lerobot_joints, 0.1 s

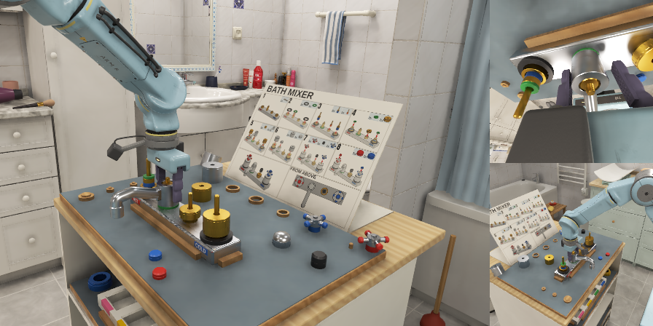R joints -18 32 -6 98 -11 58 -4, 566 122 882, 0 0 -100, -4 -100 0, 54. Torso joints 422. Base. Camera 188 -541 1179, 64 70 -30, 75 -66 4
{"j1.pos": -18.0, "j2.pos": 32.4, "j3.pos": -6.4, "j4.pos": 98.2, "j5.pos": -10.8, "j6.pos": 58.0, "j7.pos": -3.8, "grip.pos": 76, "t1.pos": 421.6, "forward.pos": 0.0, "left.pos": 0.0, "turn_left.pos": 0.0}

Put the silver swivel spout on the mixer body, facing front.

{"j1.pos": -18.2, "j2.pos": 31.8, "j3.pos": -6.5, "j4.pos": 98.0, "j5.pos": -11.2, "j6.pos": 59.1, "j7.pos": -3.9, "grip.pos": 76, "t1.pos": 421.7, "forward.pos": 0.1, "left.pos": 0.0, "turn_left.pos": 0.0}
